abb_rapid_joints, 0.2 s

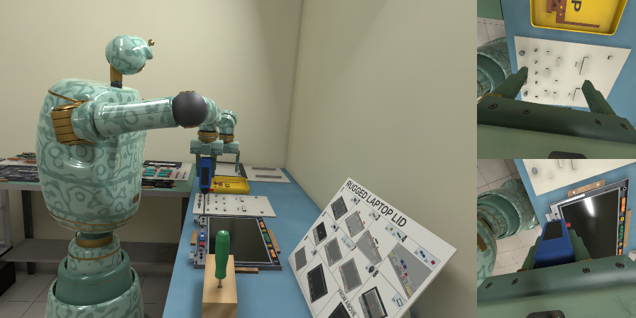R joints 111 9 -97 104 -110 99 -30, 396 30 186, 1 0 -100, 100 7 1, 42. L joints 88 63 -79 117 -132 115 105, 438 298 144, 0 1 -100, 100 0 0, 97. Torso joints 287. Base. Camera 550 -1070 488, -4 98 -21, 100 5 7
T_ROB_R: MoveAbsJ [111.4,8.5,-96.8,104.0,-110.3,98.9,-30.0], vmax, fine, tool0;
T_ROB_R: g_MoveTo 41.8;
T_ROB_L: MoveAbsJ [88.3,63.4,-79.1,117.0,-132.0,114.5,105.3], vmax, fine, tool0;
T_ROB_L: g_MoveTo 97.3;
Set_torso [287.4];
Set_base [0.0,0.0,0.0];

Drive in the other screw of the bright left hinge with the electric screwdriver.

T_ROB_R: MoveAbsJ [110.5,8.4,-97.3,104.1,-111.1,98.2,-29.3], vmax, fine, tool0;
T_ROB_R: g_MoveTo 31.9;
T_ROB_L: MoveAbsJ [88.2,63.5,-79.1,117.0,-132.0,114.4,105.3], vmax, fine, tool0;
